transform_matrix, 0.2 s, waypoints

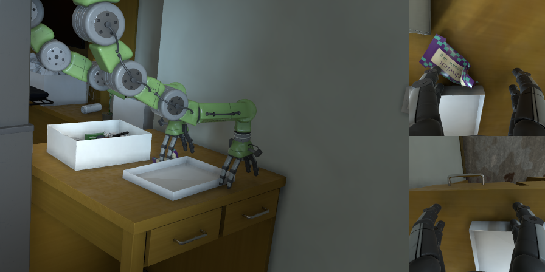R 650 -319 30, 14 3 -99, -99 4 -14, 126, tips 19 -74 147, 18 74 146, -18 74 147, -18 -74 147. L 641 -9 30, 14 -2 -99, 99 10 14, 126, tips 19 74 146, 18 -74 147, -18 -74 146, -18 74 147. Base. Camera -733 -1308 603, 74 63 -25, 67 -74 11
right matrix: -0.039 -0.989 0.143 0.650 -0.998 0.045 0.034 -0.319 -0.040 -0.142 -0.989 0.030; gripper: 0.126; thumb: 0.019 -0.074 0.147; index: 0.018 0.074 0.146; middle: -0.018 0.074 0.147; ring: -0.018 -0.074 0.147
left matrix: -0.093 0.985 0.143 0.641 0.995 0.097 -0.023 -0.009 -0.036 0.140 -0.990 0.030; gripper: 0.126; thumb: 0.019 0.074 0.146; index: 0.018 -0.074 0.147; middle: -0.018 -0.074 0.146; ring: -0.018 0.074 0.147
base: 0.000 0.000 0.000

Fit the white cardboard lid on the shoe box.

right matrix: -0.040 -0.989 0.143 0.650 -0.998 0.045 0.034 -0.316 -0.040 -0.142 -0.989 0.030; index: 0.018 0.074 0.147; middle: -0.018 0.074 0.146
left matrix: -0.095 0.983 0.158 0.642 0.995 0.100 -0.024 -0.012 -0.039 0.155 -0.987 0.032; thumb: 0.019 0.075 0.147; middle: -0.018 -0.074 0.147
